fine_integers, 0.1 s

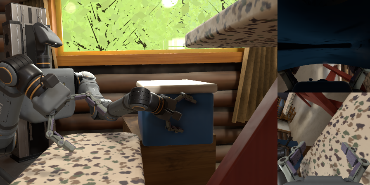R 695 -192 553, 59 48 -65, 0 -80 -60, 106. L 695 248 517, 25 90 -37, 29 30 91, 106. Camera 1154 -510 696, -68 73 -10, 73 68 -2
69470,-19178,55302,-23978,2562,-7771,10595,69517,24761,51679,5930,24969,17417,10600

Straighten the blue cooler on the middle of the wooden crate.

69456,-19128,55327,-23998,2554,-7784,10539,67909,26820,51685,5601,25219,17642,10600
